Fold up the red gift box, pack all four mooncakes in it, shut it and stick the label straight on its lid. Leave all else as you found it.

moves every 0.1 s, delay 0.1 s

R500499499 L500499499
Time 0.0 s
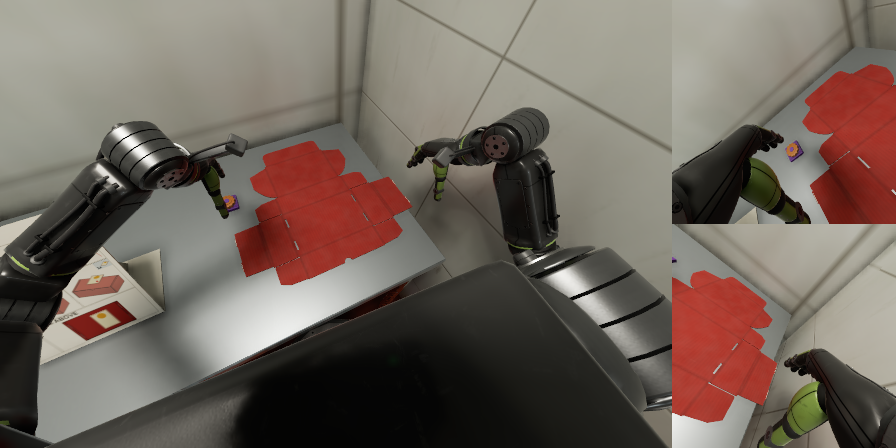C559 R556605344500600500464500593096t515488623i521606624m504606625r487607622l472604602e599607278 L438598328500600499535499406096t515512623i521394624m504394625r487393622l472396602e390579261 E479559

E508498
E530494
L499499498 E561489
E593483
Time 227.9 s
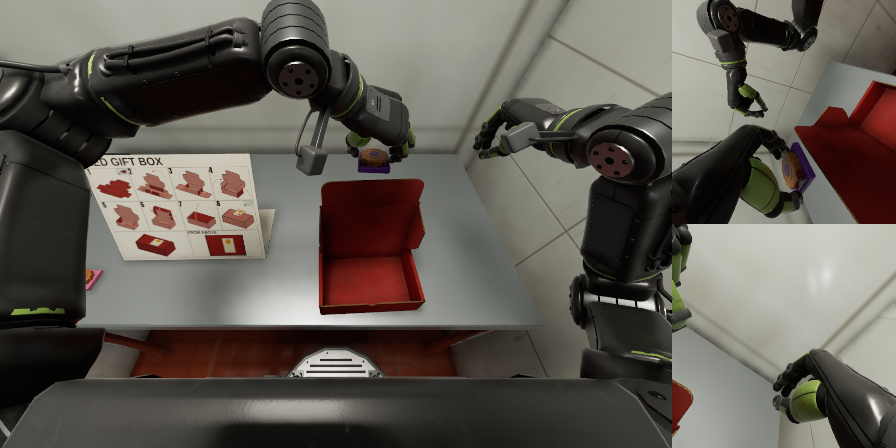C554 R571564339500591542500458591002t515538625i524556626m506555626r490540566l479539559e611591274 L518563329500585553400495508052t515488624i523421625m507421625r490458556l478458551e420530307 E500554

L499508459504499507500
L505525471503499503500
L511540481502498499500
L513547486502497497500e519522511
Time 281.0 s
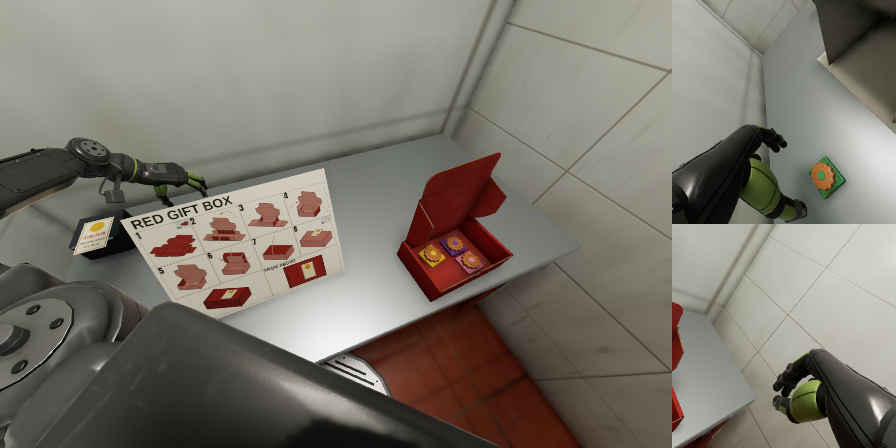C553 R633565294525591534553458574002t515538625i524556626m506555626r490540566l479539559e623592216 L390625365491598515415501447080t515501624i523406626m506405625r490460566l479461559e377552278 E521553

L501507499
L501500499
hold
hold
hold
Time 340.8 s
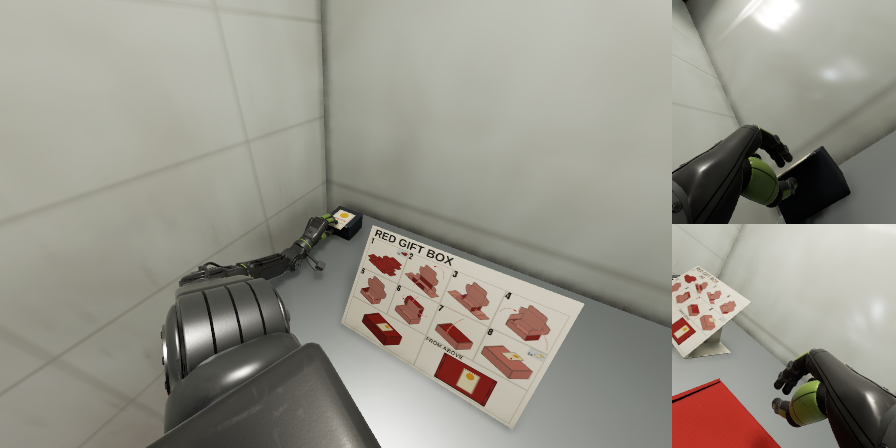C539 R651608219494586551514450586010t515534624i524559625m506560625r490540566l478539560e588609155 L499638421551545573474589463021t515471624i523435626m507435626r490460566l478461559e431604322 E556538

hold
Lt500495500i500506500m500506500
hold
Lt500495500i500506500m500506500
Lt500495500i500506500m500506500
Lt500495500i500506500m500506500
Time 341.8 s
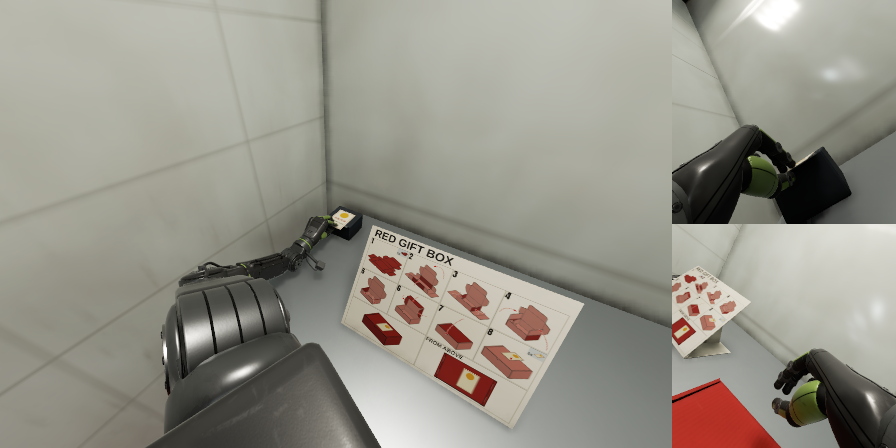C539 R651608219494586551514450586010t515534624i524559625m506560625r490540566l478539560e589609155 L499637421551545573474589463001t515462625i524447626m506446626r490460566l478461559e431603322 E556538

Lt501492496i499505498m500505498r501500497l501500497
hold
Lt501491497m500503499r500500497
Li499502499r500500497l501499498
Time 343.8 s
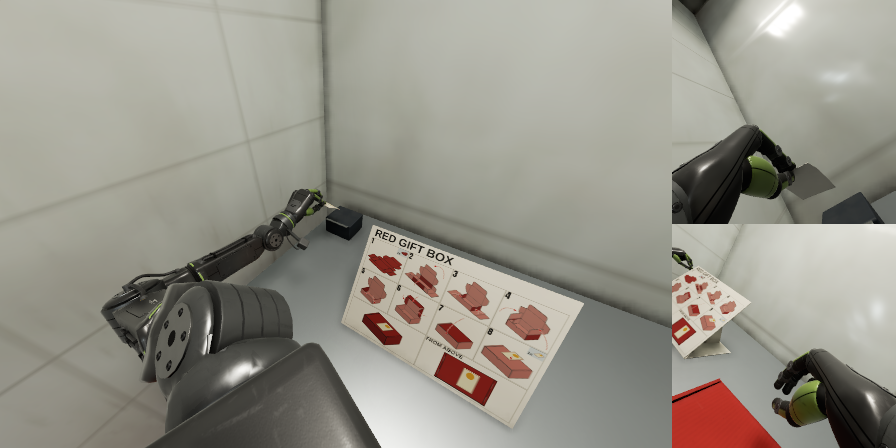C539 R651608219494586551514450586010t515534624i524559625m506560625r490540566l478539560e589609155 L490603408551546573474589463000t515461624i523451625m507448625r490458557l478459552e413595306 E556538

L500499499
L500499499
E493502
E473509
E443519
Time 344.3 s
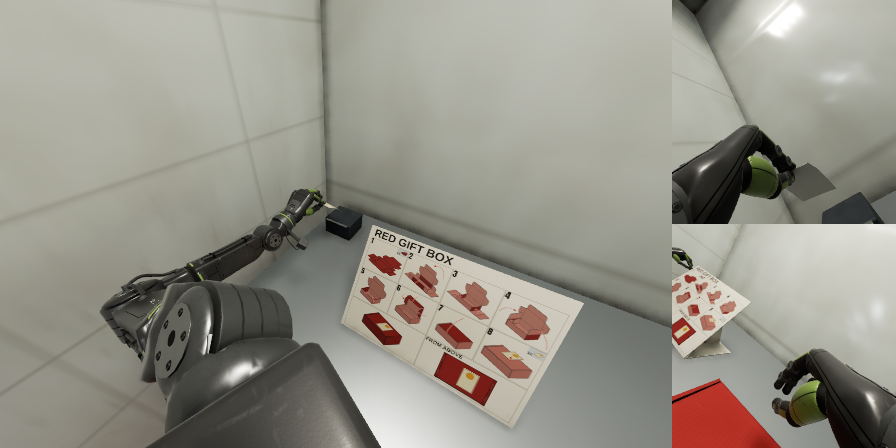C539 R652608221494586551512450586010t515534624i524559625m506560625r490540566l478539560e590608157 L487603408550545574474589463000t515461624i523451625m507448625r490458557l478459552e412595304 E555538

E410529
E381538
E361545
E352548
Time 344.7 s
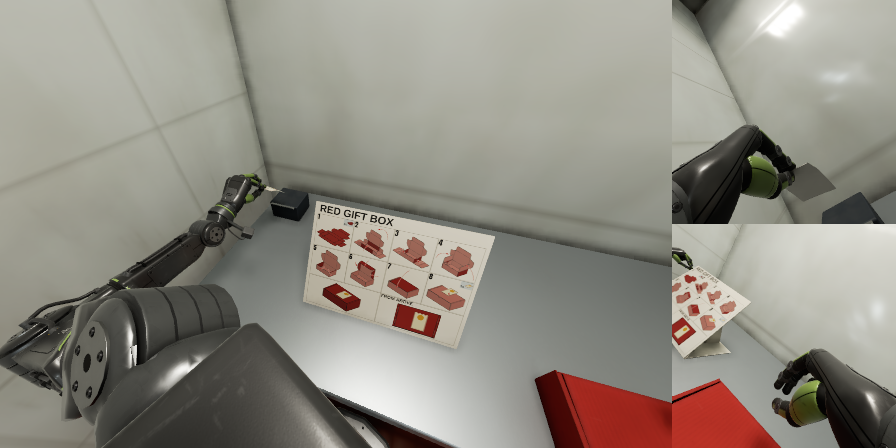C546 R642605281474586544478450584010t515534624i524559625m506560625r490540566l478539560e610606198 L418600390518545587491589455000t515461624i523451625m507448625r490458557l478459552e389592265 E532546

E354548
E367544
E390536
E421526
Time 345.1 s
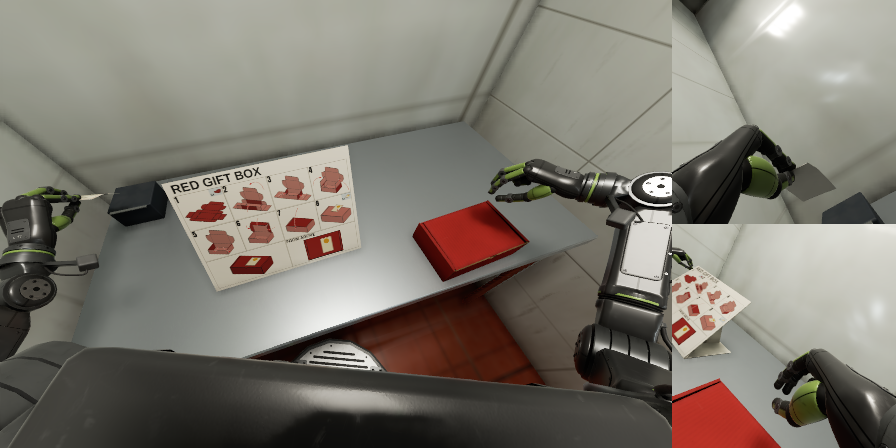C558 R585601356453586521433450555010t515534624i524559625m506560625r490540566l478539560e608601270 L340596314463545581518589458000t515461624i523451625m507448625r490458557l478459552e389588195 E497557

hold
hold
hold
hold
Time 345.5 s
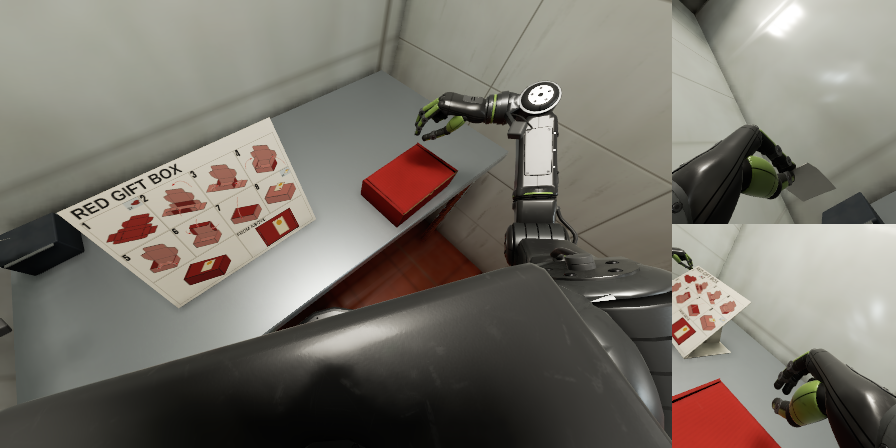C562 R557600372450586511423450541010t515534624i524559625m506560625r490540566l478539560e597600292 L326594280447545572527589463000t515461624i523451625m507448625r490458557l478459552e398587174 E485561

hold
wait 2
B500499501
B499495503
B497487507
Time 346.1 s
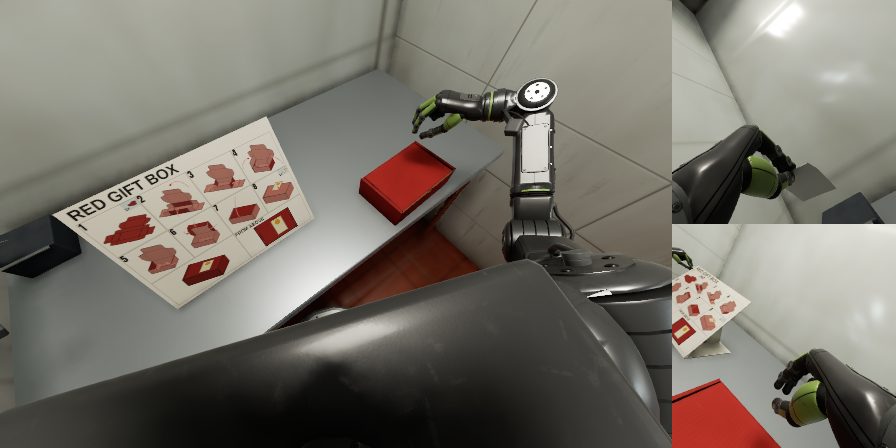C562 R557600372450586511423450540010t515534624i524559625m506560625r490540566l478539560e598600292 L326594279447545572527589463000t515461624i523451625m507448625r490458557l478459552e400587173 E485561

B496478513
B494471518
B493463522
B492456526
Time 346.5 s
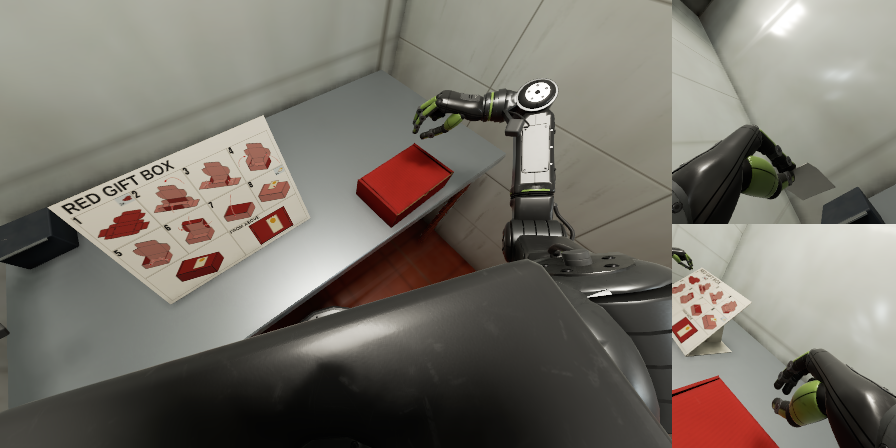C562 R558600372450586511423450540010t515534624i524559625m506560625r490540566l478539560e600600293 L327594279447546572527589463000t515461624i523451625m507448625r490458557l478459552e403587172 E485561

B491451530
B490446533
B490441535
B490438538
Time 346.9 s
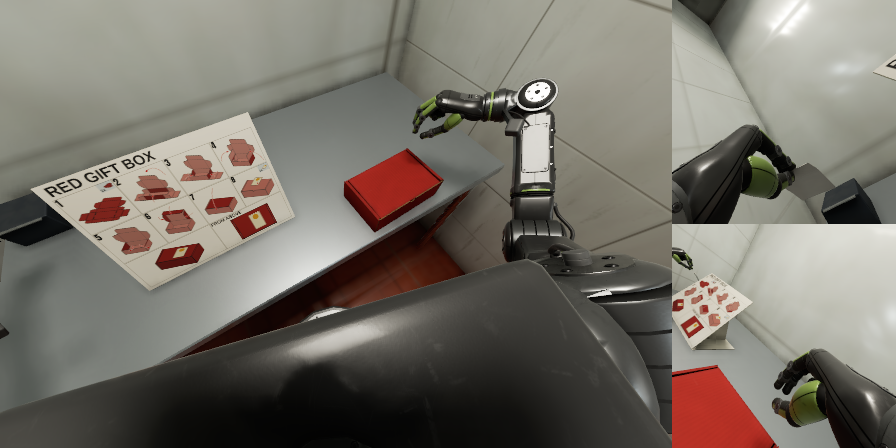C562 R557600372450586511423450540010t515534624i524559625m506560625r490540566l478539560e601600294 L326594279447545572527589463000t515461624i523451625m507448625r490458557l478459552e404587172 E485561

B489435539
B489434540
B489434540
B489434540
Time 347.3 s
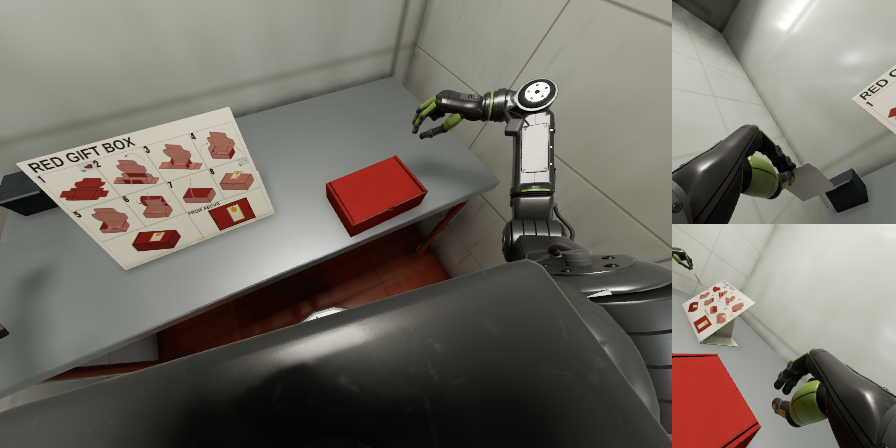C562 R557600372450586511423450540010t515534624i524559625m506560625r490540566l478539560e600600294 L326594279447545572527589463000t515461624i523451625m507448625r490458557l478459552e403587172 E485561

B489436539
B489438537
B490441535
B491447532
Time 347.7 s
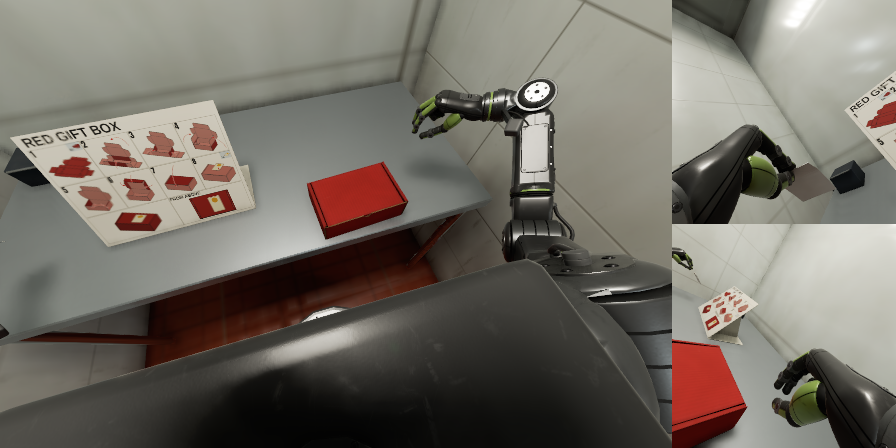C562 R557600372450586511423450540010t515534624i524559625m506560625r490540566l478539560e599600294 L326594279447545572527589463000t515461624i523451625m507448625r490458557l478459552e402586172 E485561

B491452530
B492458526
B493465521
B495472516
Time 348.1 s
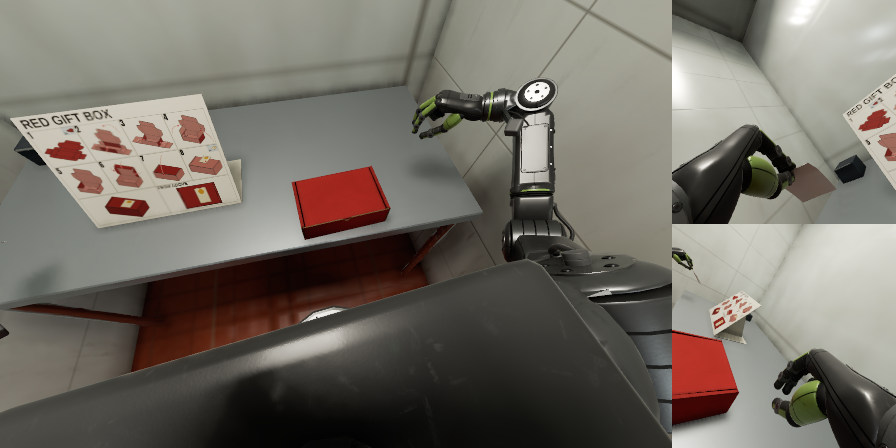C562 R557600372450586511423450540010t515534624i524559625m506560625r490540566l478539560e598600293 L326594279447545572527589463000t515461624i523451625m507448625r490458557l478459552e400587173 E485561

B496479512
B498488508
hold
hold
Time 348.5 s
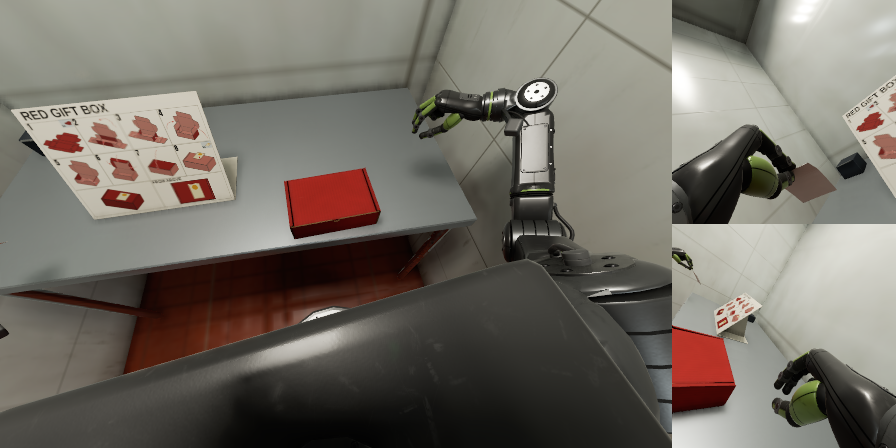C562 R556600372450586511423450540010t515534624i524559625m506560625r490540566l478539560e596600292 L325594279447545572527589463000t515461624i523451625m507448625r490458557l478459552e397586173 E485561

hold
hold
hold
hold
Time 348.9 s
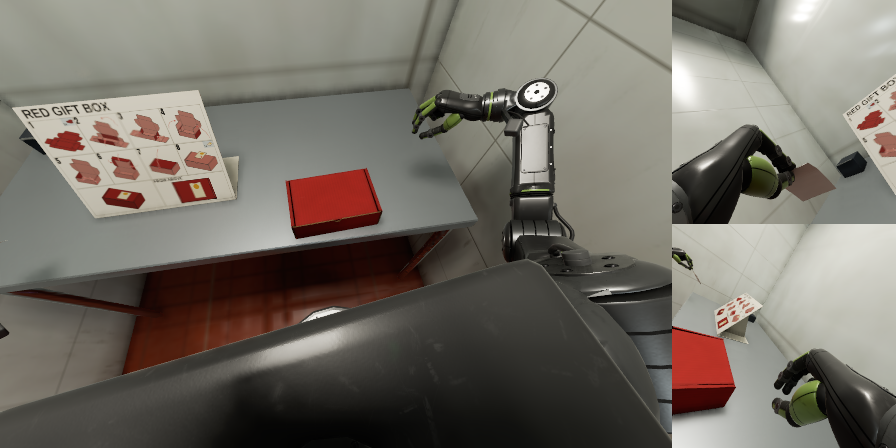C562 R557600372450586511423450540010t515534624i524559625m506560625r490540566l478539560e598600292 L326594279447545572527589463000t515461624i523451625m507448625r490458557l478459552e399587173 E485561

Le498496499
Le495491498
Le493487497
R490503495500497497500 L511500504500501500500
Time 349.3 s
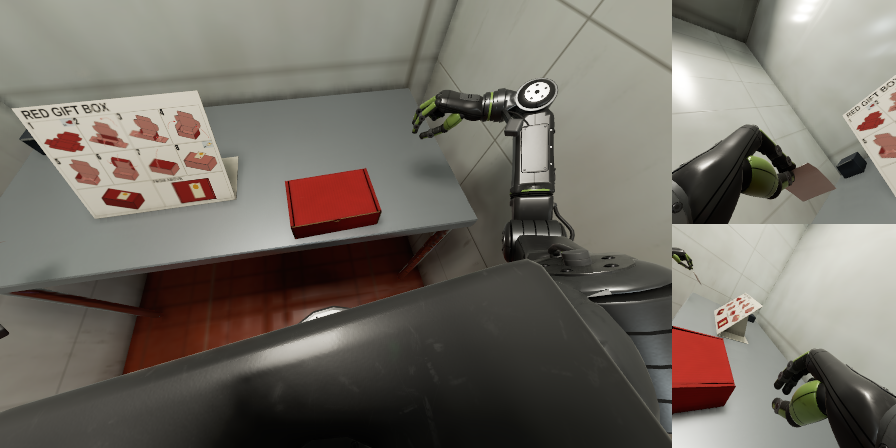C562 R557600372450586511423450540010t515534624i524559625m506560625r490540566l478539560e597600292 L326594279447546572527589463000t515461624i523451625m507448625r490458557l478459552e397583172 E485561

R473509487501492492500 L531501510500502500500
R461514481502488489500 L545502514500503500500
R459515480502487488500 L550502516501504501500e531533503
R459515480501487488500 L550502517501504501500e522519501
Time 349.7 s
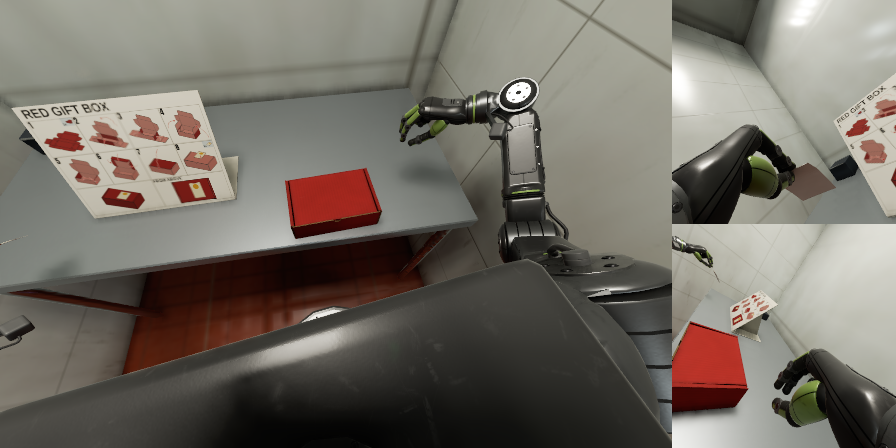C562 R545605366460591507413460529010t515534624i524559625m506560625r490540566l478539560e595602293 L340595284450545574526589463000t515461624i523451625m507448625r490458557l478459552e408595173 E485561

R458514480501487488500 L549502517500504500500e509504497
R459513483501487488500 L548502517500504500500
R461511486501487489500 L548502516500504501500
R467508491501488491500 L548502516500504501500
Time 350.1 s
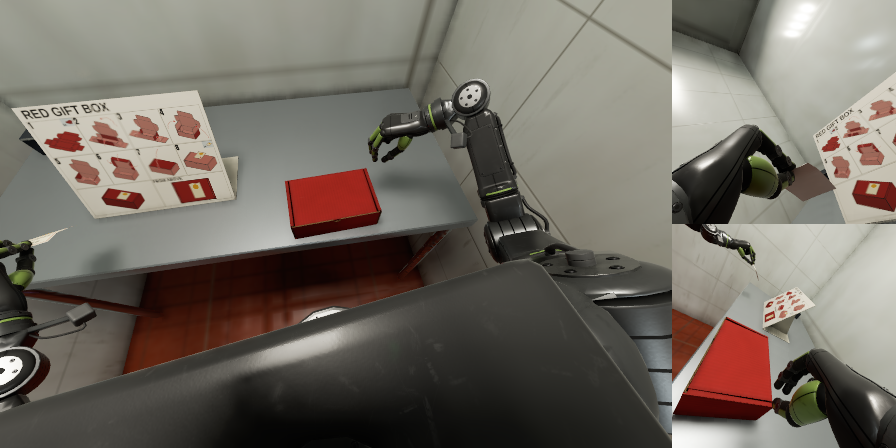C562 R527611358477597502403477510010t515534624i524559625m506560625r490540566l478539560e588602298 L362597291453544577523590462000t515461624i523451625m507448625r490458557l478459552e410596172 E485561

R476505495500491493500 L549502517501504500500
R486503497500494496500 L549501517501504500500
L549501516500504500500
R500499499500500500500 L549502516500504500500
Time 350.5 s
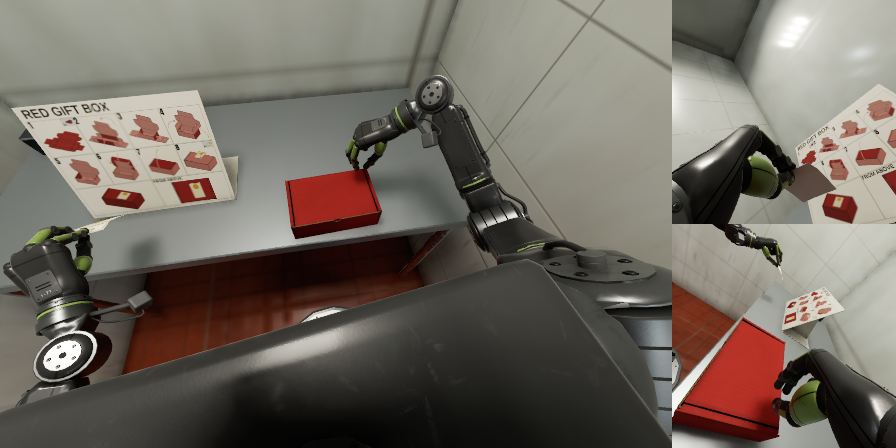C562 R518614355486599500401486497010t515534624i524559625m506560625r490540566l478539560e583601302 L384598298457544579521590461000t515461624i523451625m507448625r490458557l478459552e411600175 E485561

L549502516501504500500e511520515
L549502516501504500500e515522516
L549502516500504500500e516521518
L549502515500504500500e519522519
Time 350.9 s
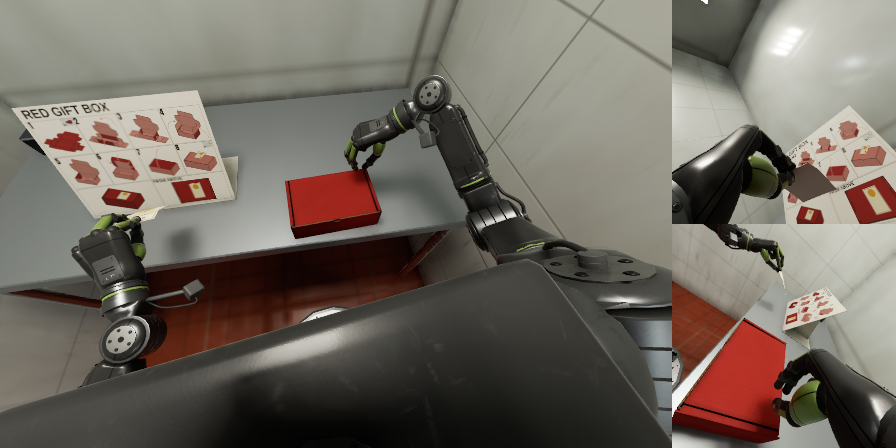C562 R518614355486599500401486498010t515534624i524559625m506560625r490540566l478539560e583601302 L405599305461543581519590461000t515461624i523451625m507448625r490458557l478459552e417609182 E485561

L549502515500504500500e522522519
L549502515501504500500
L549502516501505500500
L548503516500505500500
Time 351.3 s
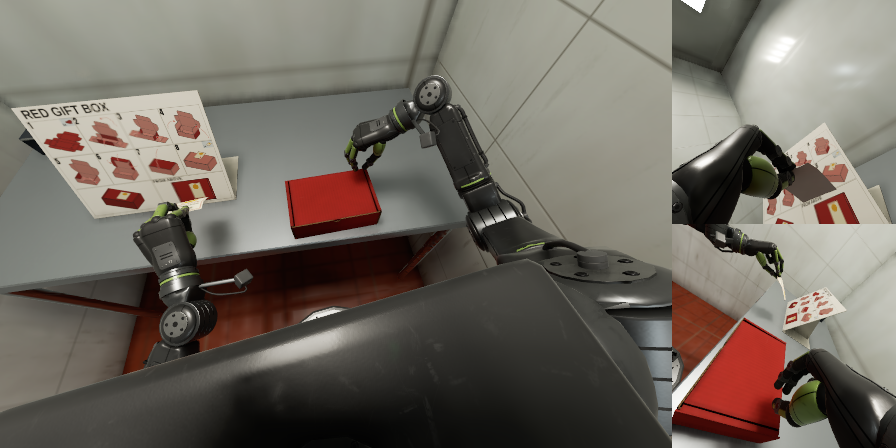C562 R518614355486599500401486498010t515534624i524559625m506560625r490540566l478539560e583601302 L427600312465543584517591461000t515461624i523451625m507448625r490458557l478459552e428618191 E485561

L548503515500504500500
L548503515501504500500
L548502515501504500500e514510526
L548501515500504500500e499509535
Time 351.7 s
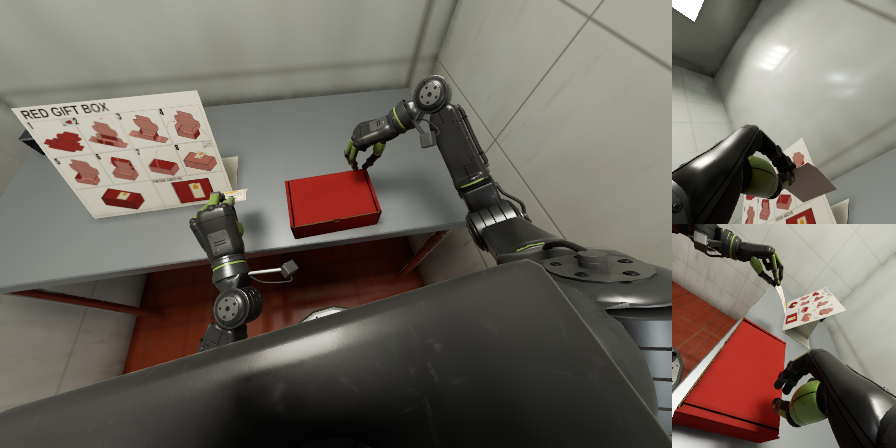C562 R518614355486599500401486498010t515534624i524559625m506560625r490540566l478539560e583601302 L448602319470542586514591461000t515461624i523451625m507448625r490458557l478459552e438624201 E485561

L547501515500504500500e495508540
L547503515501505500500e505506537
L547503515501504500500e519505529
L548502514500504500500e529503524
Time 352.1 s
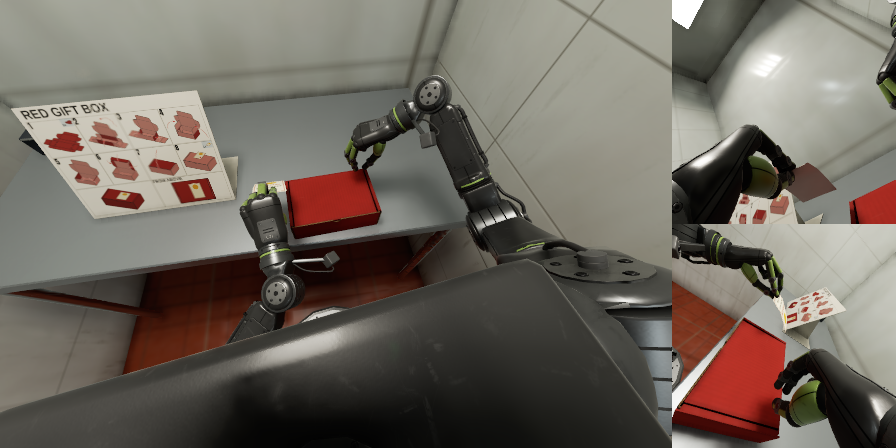C562 R518614355486599500401486498010t515534624i524559625m506560625r490540566l478539560e583601302 L470603326474541587511591461000t515461624i523451625m507448625r490458557l478459552e442627217 E485561

L549501514500504500500e531502522
L548502515500504500500t501492497m499504498e528500524
L547502515500504500500e519498533
L541501513501504500500e509496537
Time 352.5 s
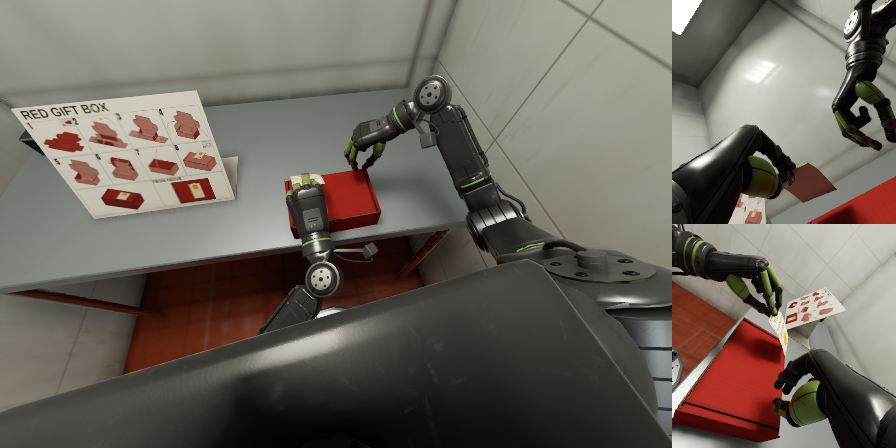C562 R518614355486599500401486498010t515534624i524559625m506560625r490540566l478539560e583601302 L492605333479541589509591460000t515461624i523451625m506449625r490458557l478459552e453627229 E485561

L530500509e504495532
L518500505500502499500e503496520
L507500501e501498508
L501499498
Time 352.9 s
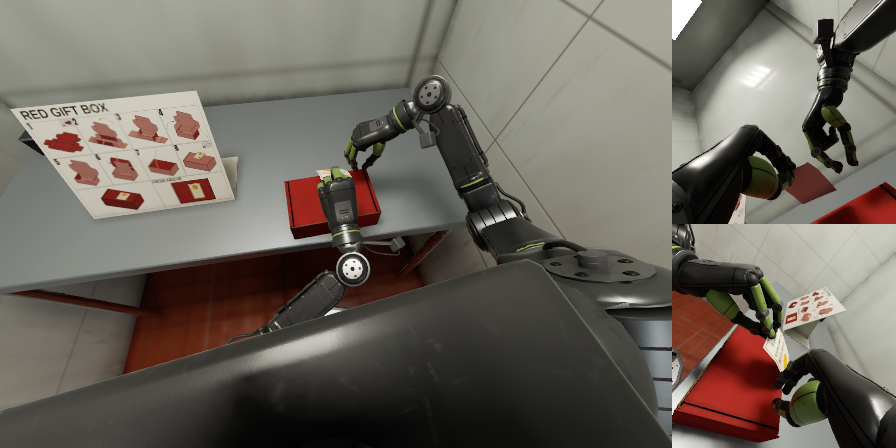C562 R518614355486599500401486498010t515534624i524559625m506560625r490540566l478539560e583601301 L504606336482540590508592460000t515461624i523451625m506449625r490458557l478459552e454625238 E485561

hold
hold
hold
hold
L497499499
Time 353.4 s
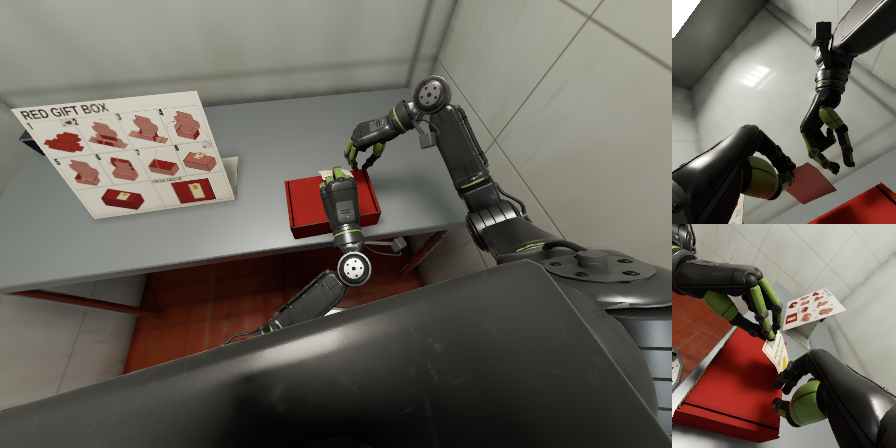C562 R518614355486599500401486498010t515534624i524559625m506560625r490540566l478539560e583601302 L504605336482541590508591460000t515461624i523451625m506449625r490458557l478459552e454626238 E485561

hold
L498499499
hold
hold
R498499499 L500506505501497496500e502498510
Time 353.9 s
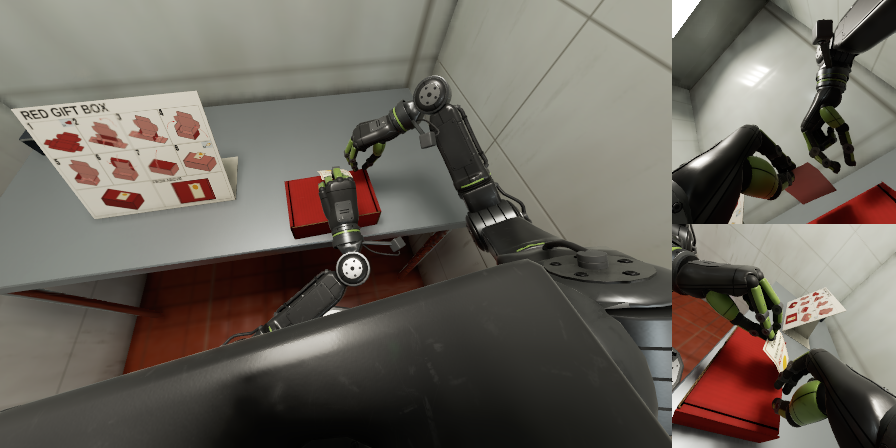C562 R518614355486599500401486498010t515534624i524559625m506560625r490540566l478539560e583601302 L503606336482541590508591460000t515461624i523451625m506449625r490458557l478459552e454626238 E485561

R496500498500499499500 L501514509502495492500e503496519
R491503498500499496500 L502517502502496493500e499496516
R485505497500499494500 L502518493502498496500e494498509
R479506496500498494500 L502516489e492499507
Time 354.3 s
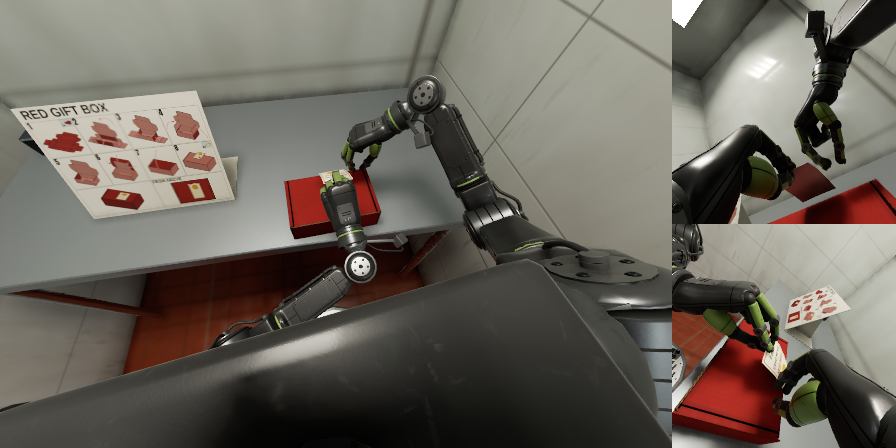C562 R514616354491600499400491497010t515534624i524559625m506560625r490540566l478539560e580601303 L504613337481540590518591464000t515461624i523451625m506449625r490458557l478459552e453624244 E485561

R476506496501498493500 L501512489501500500500e492499507
R474506497501499493500 L501509491e494498506
R475507498500499494500 L501508493501500500500e496498504
R480512499500499496500 L500506495e497498505
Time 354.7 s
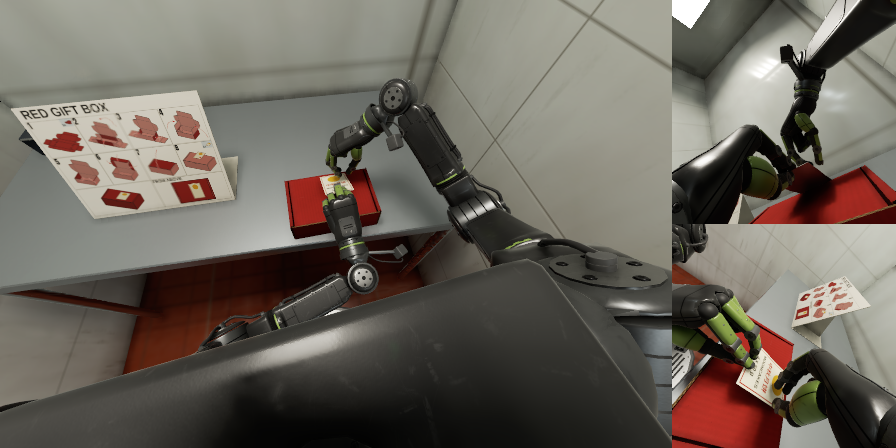C562 R504619354501600500400501494010t515534624i524559625m506560625r490540566l478539560e572600307 L505618334481538590519592465000t515461624i523451625m506449625r490458557l478459552e450624246 E485561

R487516500501500498500 L500504497e497499505
R493517501501500499500 L500501498e498499503
R497515501
R499511501
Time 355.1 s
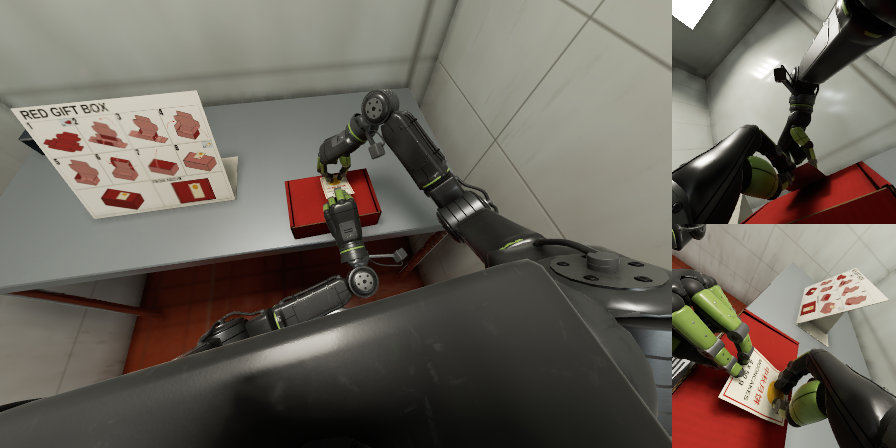C562 R501626355503600500400503494010t515534624i524559625m506560625r490540566l478539560e569602307 L505619333481538591518592465000t515461624i523451625m506449625r490458557l478459552e450623248 E485561

R499507501
R500507501
Rm500500501
R501507500i500502501
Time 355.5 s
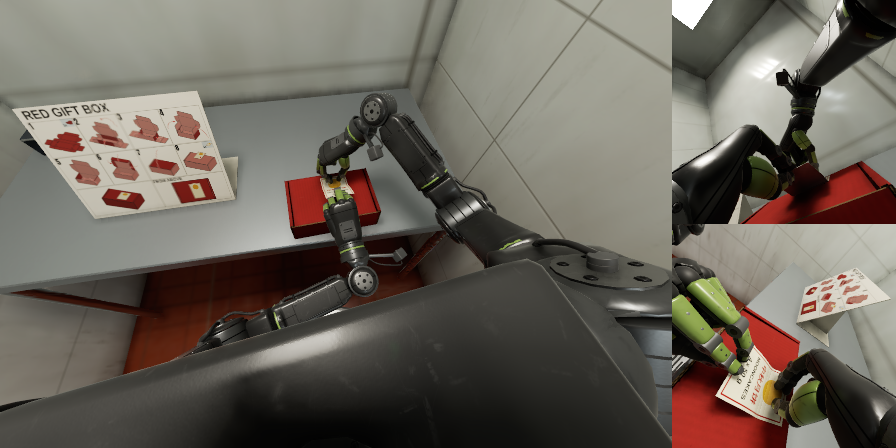C562 R500627356503600500400503493009t516534625i524558625m506559625r490540566l478539560e568602308 L505619334481538590518592465000t515461624i523451625m506449625r490458557l478459552e449623248 E485561

Ri500503501m500501501
Lt500494498i501498500m500503498
Lt500498499i500499500m500501499
Rt499501500i500504501m500502502 Lt500501500m500499500
Lt500503500i500496501m500497500
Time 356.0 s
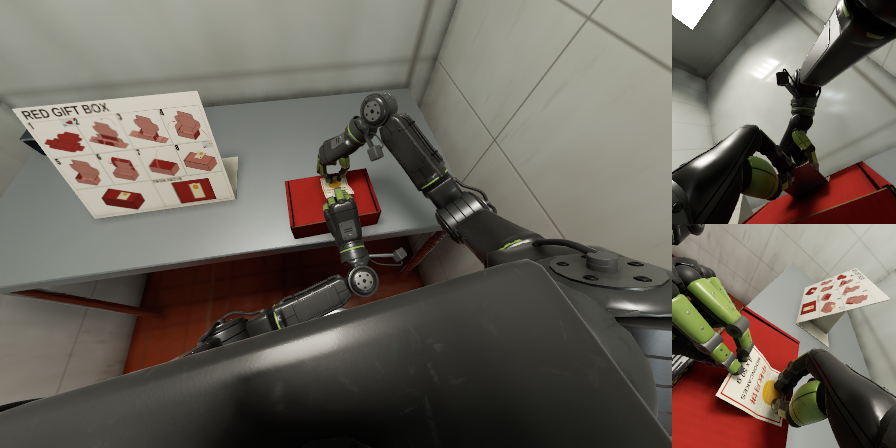C562 R500627356503600501400503493009t516534625i523558625m506558625r490540566l478539560e569602307 L505619334481538590518592465000t515462624i523451625m506449625r490458557l478459552e450623248 E485561

Rt498501499 Lt500505500i501493501m500494500
Ri501504501m500503502 Lt501508500i501488500m500491501r500501504l500501502
Lt501508500i501487501l501502505
Rm500504502 Lt501506500i501489500
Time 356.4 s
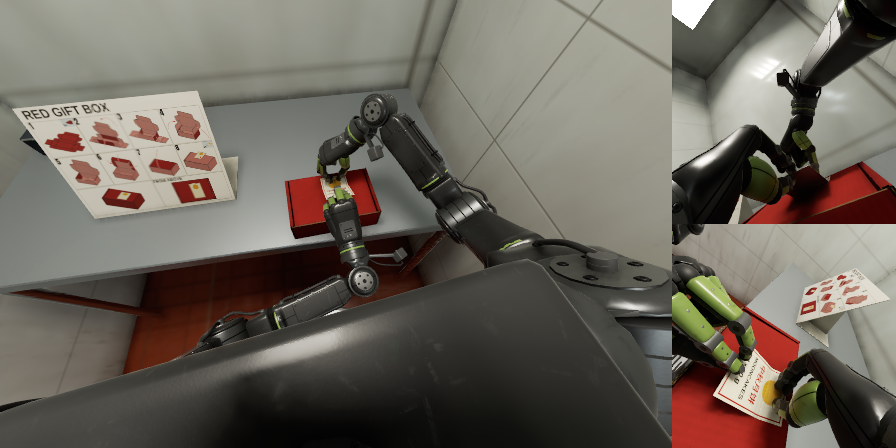C562 R500627356502600501400502493008t514535624i523558625m506558625r490540566l478539560e569602307 L505619334481538591518592465011t514469624i523445626m506441625r490459559l478459554e450623248 E485561

Rt501499500i501505501 Lt501504500i500496500r500500502l500500503
Rt501499501i501506502 Lr500500502l500500502
Rm500505503 L500499499t502500500i500501499r500500502l500500502
Rt501502500i501502501m500501501l501500499 L500499496r500500502
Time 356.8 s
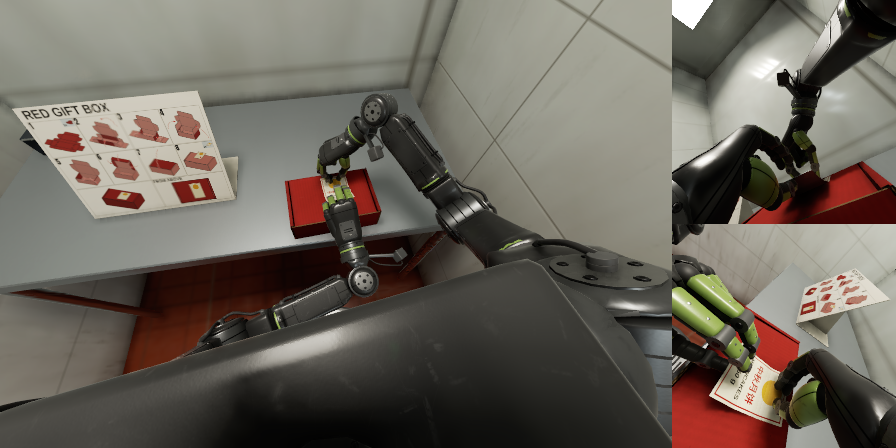C562 R500627356502600501400502493008t514535624i523558625m506558625r490540566l478539560e569602307 L505619334481538590518592465020t514474624i523438626m506439626r490459563l478460558e450623248 E485561

Rt501506499i500499500m500498500r500500497l501500497 L501499493t502498500r500500502e497499503
Rt501504499m500499500 L503498486e495499504
R501506499t500502499r500500497l500500497 L505496479t501495499r500501501e497501498
R502504498m500500501r500501498l500501498 L506493473t500494499r500501501
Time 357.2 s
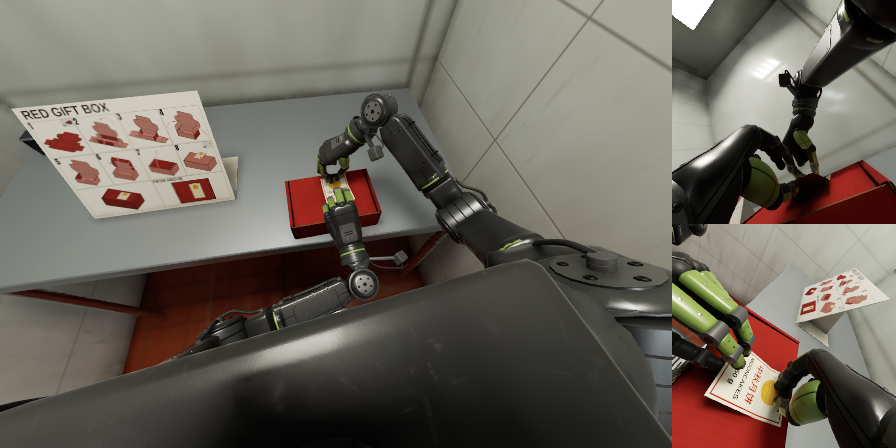C562 R500627355502600500400502493003t518538624i523556624m506556624r490540563l479539557e569602307 L505620330480538590518592465023t516476625i524439625m506439626r490459565l478460559e448623248 E485561

R502502496t497499500l500501499 L506490471t500494499
R503502490t499498501i501503501m500503501r500501500l500500501 L504491476t499496500
R504502484t500496501i501504501m500505501r500499504l500499504 L503492481e503504486
R504501484t500497501i501505502r500499503l500499503 L503494486l500501501
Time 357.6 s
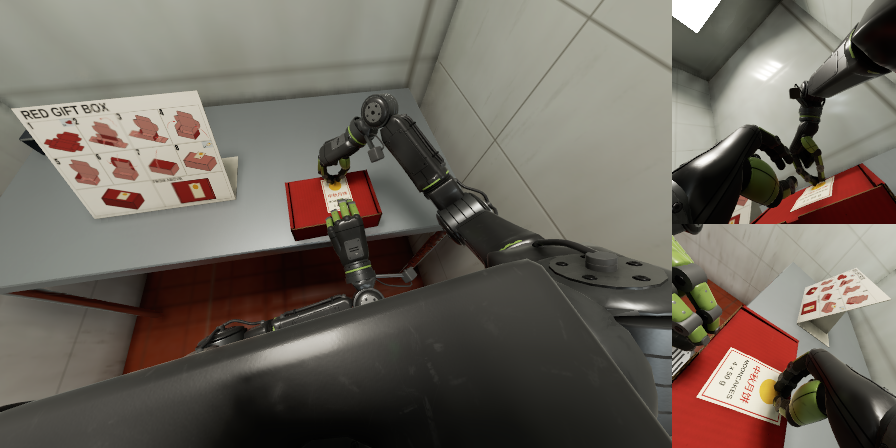C562 R501627353503600501400503494005t515537624i523556624m506556624r490541562l479540556e571603305 L508616319481538590518592465015t516469624i524439625m506439626r490460566l479460559e449625242 E485561

R502502486m501505502 L502494490
R501502491i501504501r500500501l500500501 L500496494
hold
hold
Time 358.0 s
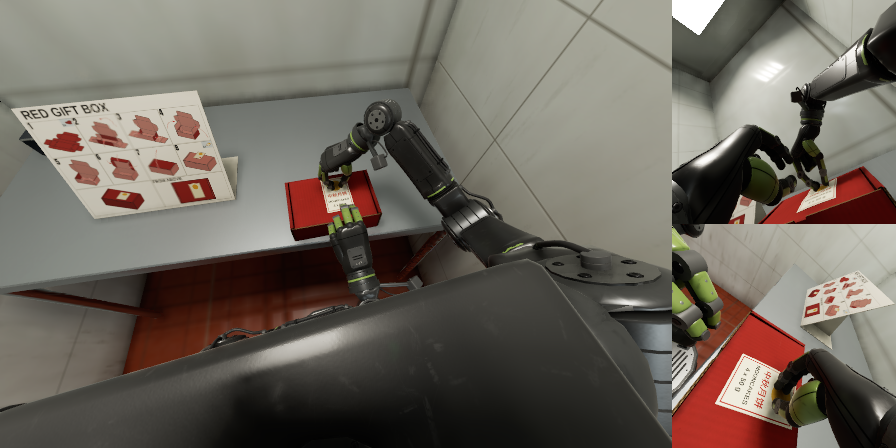C562 R502627349503600501400503494010t515534625i524559625m507560625r491540565l478539559e572604304 L509614316481538590518592465014t515468624i524439625m506439626r490460566l478461560e449625241 E485561

Rm500502501
R500501497 L497499500t500506500i500494500m500493499
R501496494i500503501 L483495501496503501500t500518500i500482500m500482499
R502491490 L467490502492506502500t500518500i500483500m500482500
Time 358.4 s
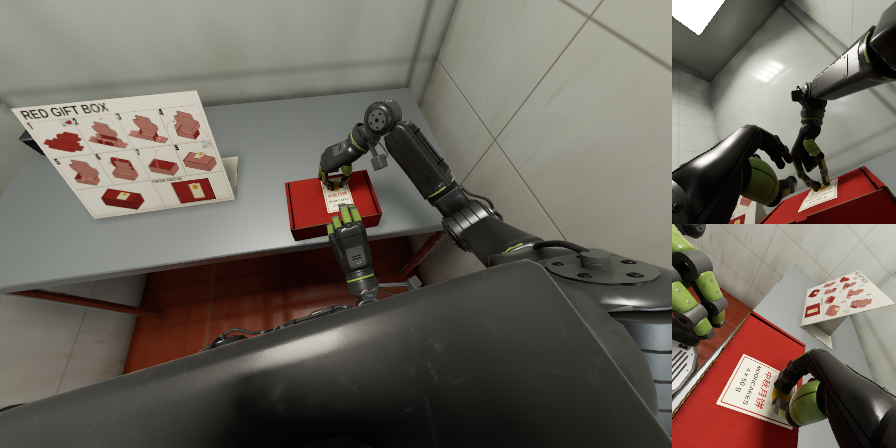C562 R502626348503600500400503494012t515534625i524561626m506561626r491540566l478539560e572604303 L505614316482541590517591462028t515475624i524431625m506431625r490460566l478461560e445625240 E485561

R503490482500501500500i500499500m500500501 L459487502491507501500t500512500m500489500e454496496
R504494474m500498500 L459486502490507501500i500496500e454493498
R505499472i500498499m500498499 L460486502490506502500e455490498
R505502475 L460487503491506502500e456487498
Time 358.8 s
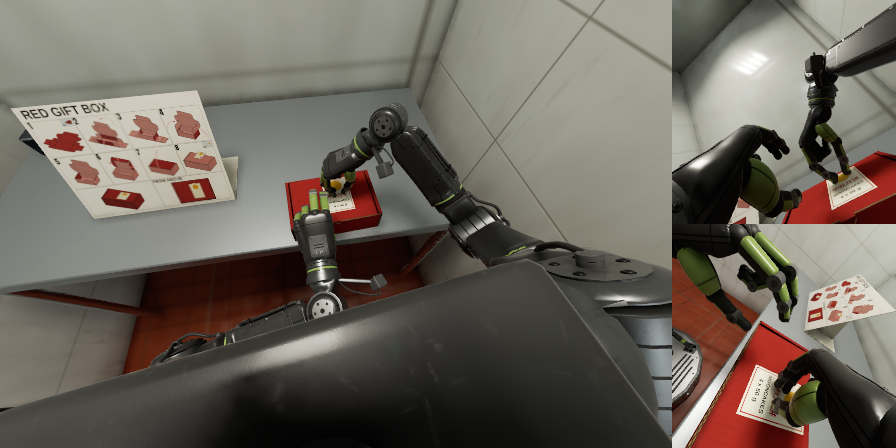C562 R504624339503600501400503495011t515534625i524560626m507560626r491540566l478539560e578606299 L489609318490554584510584447052t515487624i524420625m506420625r490460566l478461560e426623239 E485561

R503506483 L460488503491507501500e454483498
R502508491 L461488503491507501500
R501507495 L467489502492505501500
R500504497 L475491501494504501500
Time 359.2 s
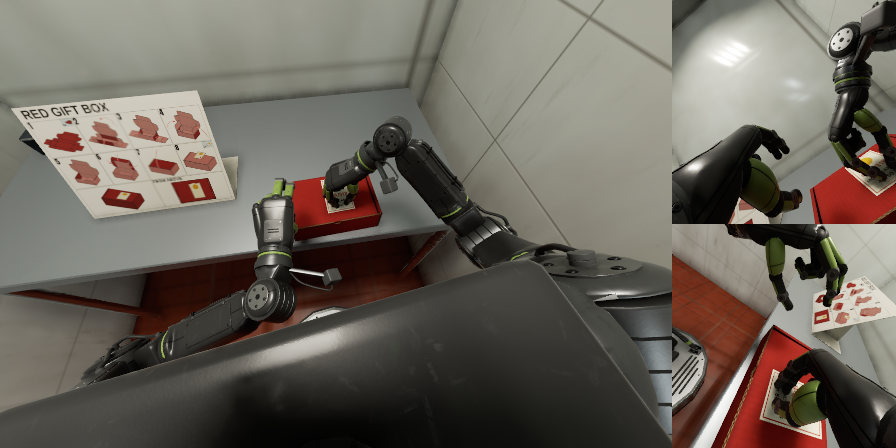C562 R505627334503600500400503495010t515534625i524560625m506559625r491540566l478539560e580608295 L473604319497564576503577436052t515487624i524420625m506420625r490460566l478461560e407615238 E485561

R500502501 L487494500497502501500
R499502505 L496497499499500500500
R498502512i500500501 L500499500
R497502517500500499500
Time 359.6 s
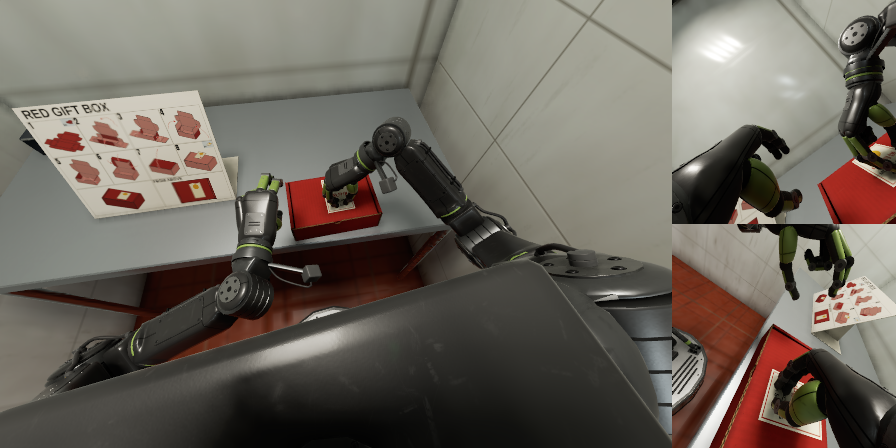C562 R504627337503600500400503494009t516534625i524559625m506559625r491540566l478539560e579608297 L469603319498567575501575433052t515487624i524420625m506420625r490460566l478461560e402612238 E485561

R497502520i500501501m500502501
R497502519t499500500m500500501
R497502515i500503501
R498503511i500504501m500501501
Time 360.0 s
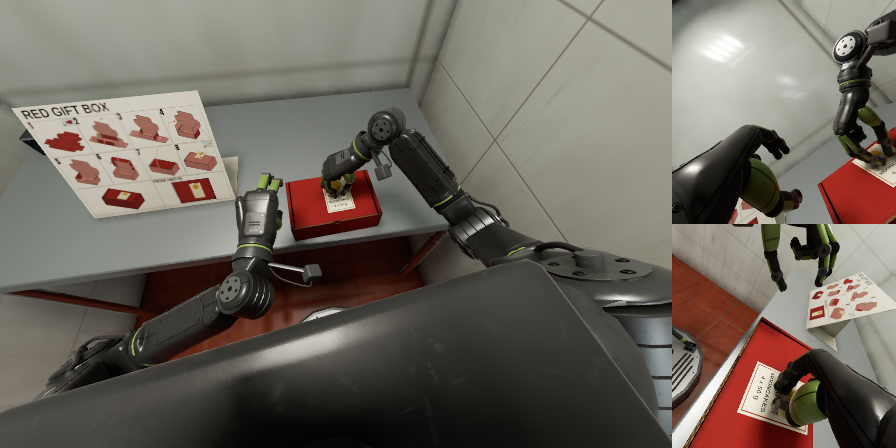C562 R503627344503600500400503494008t515534625i524557625m506558625r490540566l478539560e575606301 L469603319498567575502575433052t515487624i524420625m506420625r490460566l478461560e403612238 E485561

R500503506
Rm500503501
Ri500504501m500503501
Ri500504501m500503501
R500503501i500504501m500503501
Ri501504501m500504501
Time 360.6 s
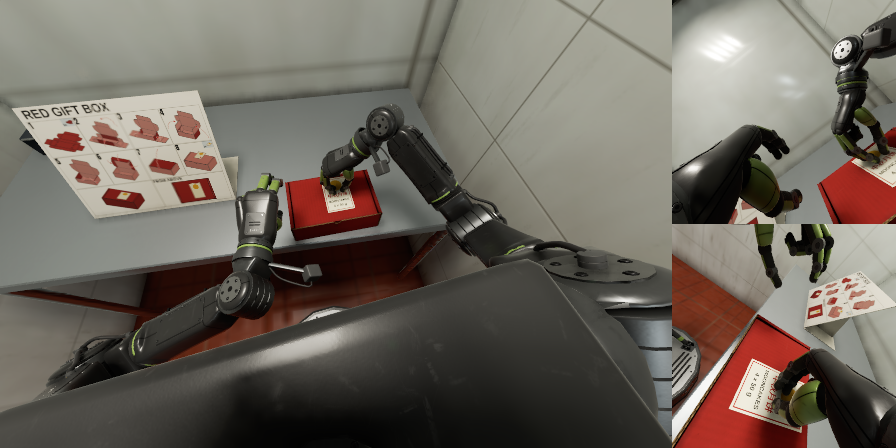C562 R503627346503600500400503494010t515534625i523559625m506559625r491540566l478539560e575605302 L469603319498567575502575433052t515487624i524420625m506420625r490460566l478461560e403612238 E485561

Ri501505501
L501500500
Rm500503502
L500499500
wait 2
R504488501500501500500t500488500i501518501m500516502
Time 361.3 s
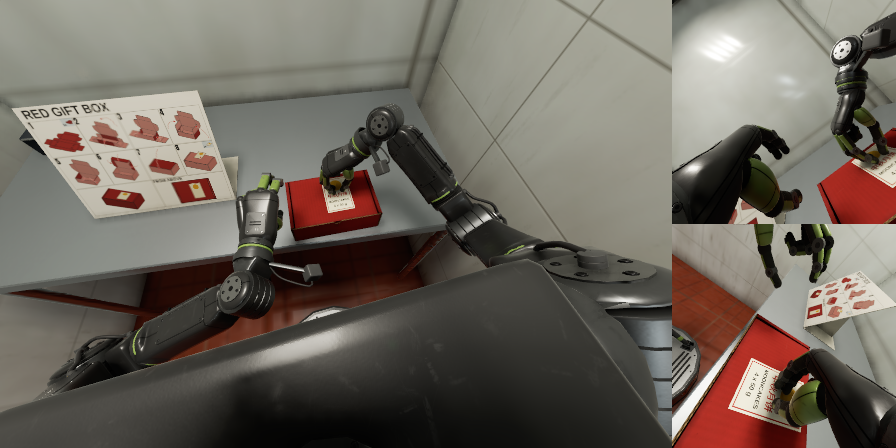C562 R503627346503600500400503494010t515534625i524560625m506559625r491540566l478539560e575605302 L469603320498567575502575433052t515487624i524420625m506420625r490460566l478461560e403612239 E485561

R509473502500502502500t500479500i501528500m499524501
R522468503500504505500i499519499m500520499e514495499
R537472504500507507500i499505499m500507498
R545475505501509509500i499497500m501500499
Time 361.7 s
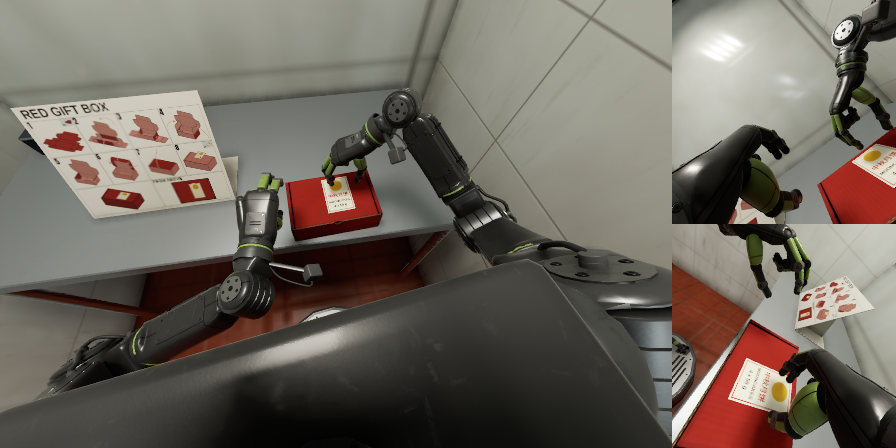C562 R512615347496600500400496501054t515514625i524584625m506583625r491540566l478539560e582603300 L470603319498567575502575433052t515487624i524420625m506420625r490460566l478461560e403612238 E485561

R548476506501510510500m500498500
R548477506501510510500i500498500
R545479506501510510500
R536483505500508508500e517498484
